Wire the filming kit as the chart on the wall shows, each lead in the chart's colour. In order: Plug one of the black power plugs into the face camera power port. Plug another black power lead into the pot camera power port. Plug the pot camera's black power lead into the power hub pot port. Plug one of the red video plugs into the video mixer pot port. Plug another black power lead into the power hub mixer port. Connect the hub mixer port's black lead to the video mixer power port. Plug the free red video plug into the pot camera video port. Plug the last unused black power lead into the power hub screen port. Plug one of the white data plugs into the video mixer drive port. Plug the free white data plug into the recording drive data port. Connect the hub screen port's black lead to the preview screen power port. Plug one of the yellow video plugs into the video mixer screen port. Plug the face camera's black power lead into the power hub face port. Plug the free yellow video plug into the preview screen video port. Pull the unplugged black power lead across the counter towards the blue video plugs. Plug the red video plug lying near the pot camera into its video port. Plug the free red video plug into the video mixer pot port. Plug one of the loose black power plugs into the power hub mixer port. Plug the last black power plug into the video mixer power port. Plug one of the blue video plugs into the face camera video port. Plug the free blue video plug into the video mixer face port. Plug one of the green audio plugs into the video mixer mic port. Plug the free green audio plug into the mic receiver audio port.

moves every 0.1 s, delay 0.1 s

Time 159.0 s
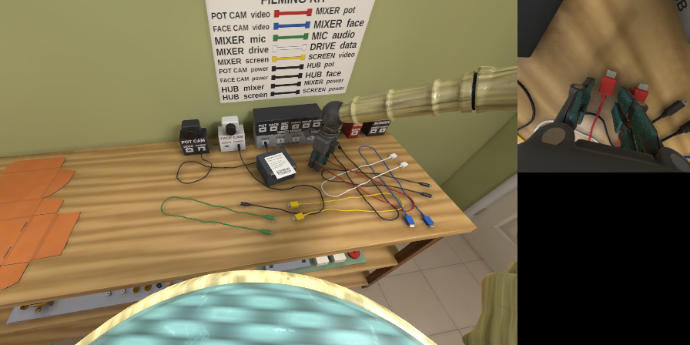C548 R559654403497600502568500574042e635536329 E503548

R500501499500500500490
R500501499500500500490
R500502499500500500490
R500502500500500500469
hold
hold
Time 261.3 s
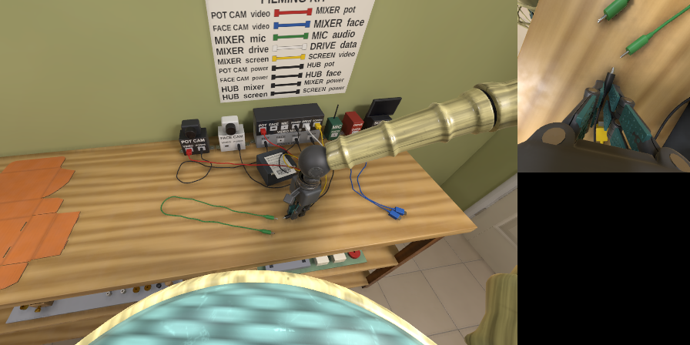C548 R531652345492600497459500591012e637532325 E503548

R504460515500514500500e510482482
R504455525499522500500e508479482
R503453532499527500500e504478484
R503455534500530500500e501478486
R503458538500531500500e497479490
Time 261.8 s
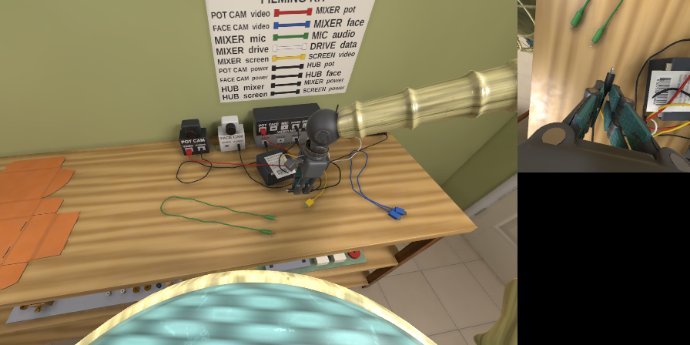C548 R533628358490600500499500600012e640521316 E503548

R503462543500532500500e493481495
R502473548501531500500e486484503
R501483554501531500500e481488510
R501494557501529500500e478493516
R500501557501528500500e475497521
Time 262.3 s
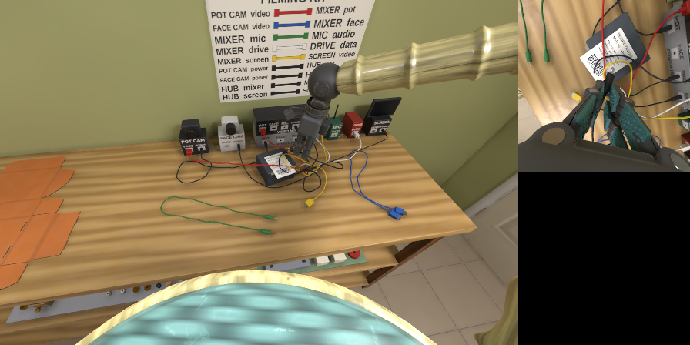C548 R534615385491600505555501584012e632514319 E503548

R496503557502530500500e469496523
R492504556502534500500e464495524
R488511552502538500500e458497527
R485520547502538500500e456500528
R488536534502529500500e463509527
